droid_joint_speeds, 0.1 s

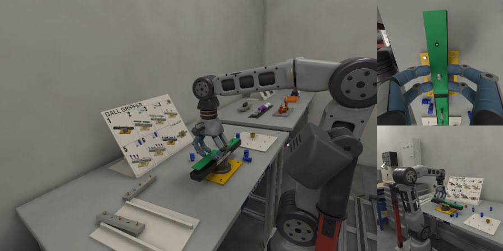R joints -7 -17 114 0 83 9, 601 34 90, 0 -1 -100, 100 -3 0, 26, tips 18 -23 130, 18 19 130, -18 20 130, -18 -22 131. Torso joints 113. Base. Camera 254 590 424, 59 -75 -30, -80 -60 -8

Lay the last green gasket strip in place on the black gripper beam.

[0.00, 0.00, 0.07, 0.00, -0.07, 0.00, 0.91, 0.000, 0.000, 0.000, 0.000, 0.000, 0.000, 0.000, 0.000, 0.000, 0.000, 0.000, 0.000, 0.000, 0.000, 0.000, 0.00]
